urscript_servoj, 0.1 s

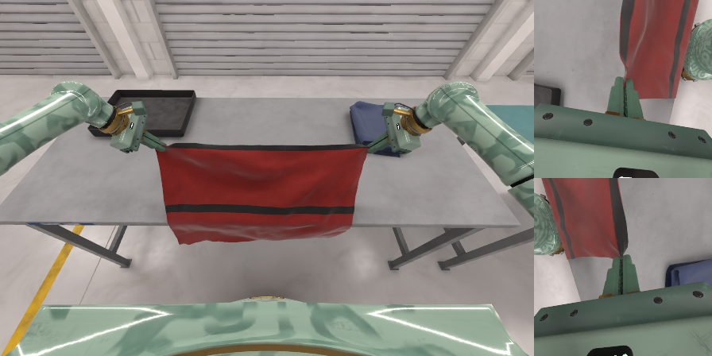R joints 50 48 -44 80 103 -90 -48, 544 -319 1035, 24 34 -91, 97 1 25, 3. L joints 63 53 -66 75 116 -76 -62, 549 321 1035, 23 -42 -88, -96 5 -27, 2. Torso joints 465. Base. Head 0 54. Camera 103 0 1493, 58 0 -81, 0 -100 0
servoj([0.8704, 0.8411, -0.7715, 1.3930, 1.7948, -1.5716, -0.8456]) # right
rq_move(249) # right
servoj([1.0916, 0.9260, -1.1539, 1.3058, 2.0241, -1.3310, -1.0776]) # left
rq_move(250) # left
set_torso([0.465])
set_base([0.000, 0.000, 0.0000])
set_head([-0.0009, 0.9480])

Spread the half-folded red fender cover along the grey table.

servoj([0.8692, 0.8434, -0.7707, 1.3965, 1.7953, -1.5707, -0.8444]) # right
rq_move(255) # right
servoj([1.0916, 0.9283, -1.1539, 1.3094, 2.0232, -1.3306, -1.0761]) # left
rq_move(254) # left
set_base([0.024, 0.000, -0.0017])
set_head([0.0011, 0.9480])
